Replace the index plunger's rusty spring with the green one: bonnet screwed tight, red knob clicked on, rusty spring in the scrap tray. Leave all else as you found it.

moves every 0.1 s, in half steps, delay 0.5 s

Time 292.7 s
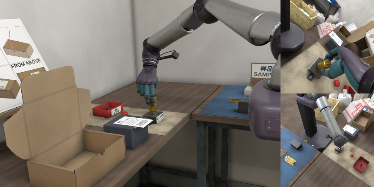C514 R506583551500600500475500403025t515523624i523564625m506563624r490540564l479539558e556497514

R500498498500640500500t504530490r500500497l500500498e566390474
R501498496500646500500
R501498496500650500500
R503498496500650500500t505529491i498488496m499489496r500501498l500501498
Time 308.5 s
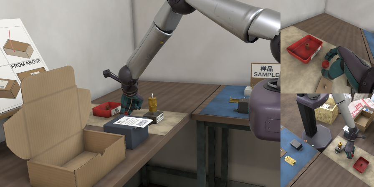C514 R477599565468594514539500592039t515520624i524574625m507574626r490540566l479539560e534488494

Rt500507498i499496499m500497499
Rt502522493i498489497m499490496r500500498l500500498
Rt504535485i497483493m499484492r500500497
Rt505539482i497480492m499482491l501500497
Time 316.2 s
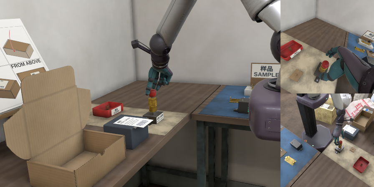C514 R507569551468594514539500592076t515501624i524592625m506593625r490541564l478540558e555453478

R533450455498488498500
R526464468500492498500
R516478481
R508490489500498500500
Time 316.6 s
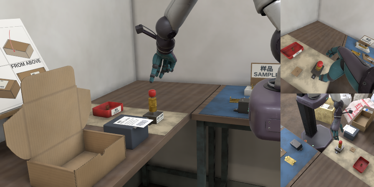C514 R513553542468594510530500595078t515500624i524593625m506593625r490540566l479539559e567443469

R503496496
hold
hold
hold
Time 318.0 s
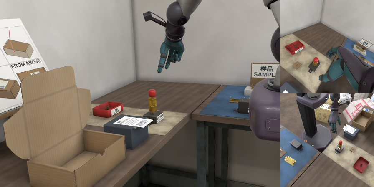C514 R517547537469595508526500597078t515500624i524593625m506593625r490540566l479539560e574438461

done
